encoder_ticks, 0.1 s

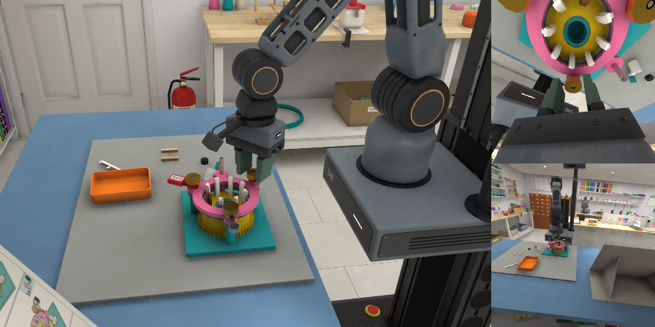R joints -11 7 130 0 44 -33, 382 66 111, -1 0 -100, 70 -71 -1, 34. Torso joints 510. Base. Camera 529 799 573, -15 -84 -52, -99 16 3
1917,2125,3529,2051,2543,1668,34,510,0,0,2048

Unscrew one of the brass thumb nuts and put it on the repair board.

1915,2125,3528,2046,2543,2026,34,510,0,0,2048
